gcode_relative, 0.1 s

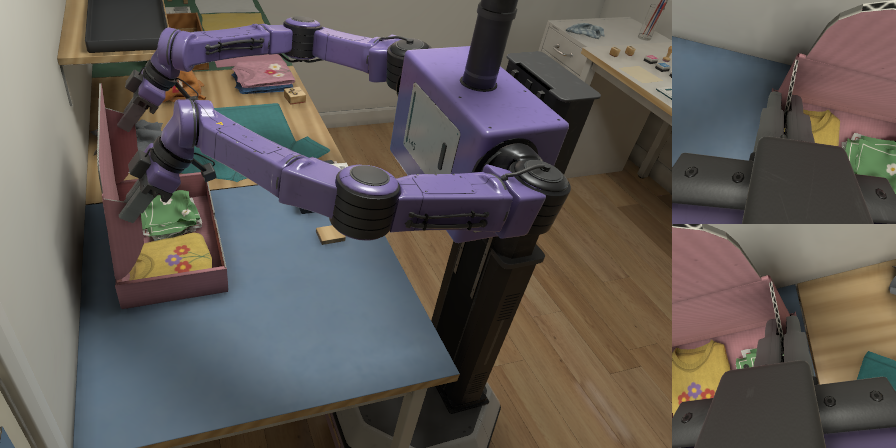R 690 -342 234, 62 -5 -78, -8 -100 0, 7. L 697 -22 236, 62 2 -78, 4 -100 0, 7. Base. Camera 631 826 896, -28 -71 -64, -95 31 7

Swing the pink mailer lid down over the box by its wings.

T1 G91 G1 X-4.8 Y0.0 Z-2.1 A0.1 B-0.9 C0.0 S6.4
T2 G91 G1 X-5.4 Y0.2 Z-2.1 A0.0 B-1.2 C-0.5 S7.2
